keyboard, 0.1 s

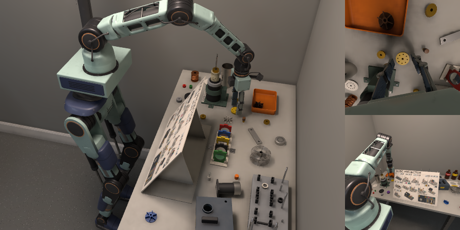R 291 1076 1272, 1 100 0, 18 0 -98, 58. Base. Camera 1109, 0 66 75, 100 0 0

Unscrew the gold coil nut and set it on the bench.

> r22 x14
